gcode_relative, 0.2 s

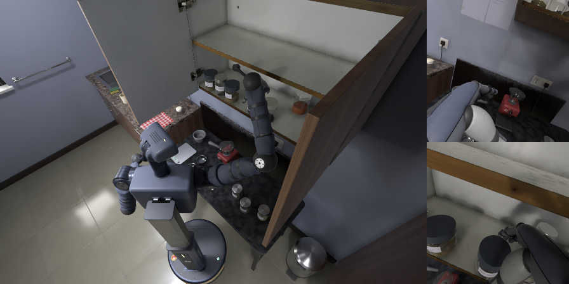R 364 -441 886, 31 21 -93, 70 -71 8, 96, tips 15 -12 123, 21 106 124, 4 106 125, -13 107 122, -28 104 102. L 373 87 395, -13 -87 -48, -95 25 -18, 96, tips 15 12 123, 21 -106 124, 4 -106 125, -13 -107 122, -28 -104 102. Camera -476 -331 1513, 65 9 -75, 4 -100 -8

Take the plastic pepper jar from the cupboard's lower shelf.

T1 G91 G1 X12.4 Y-13.0 Z-15.3 A-0.6 B2.3 C-2.5 S96.0
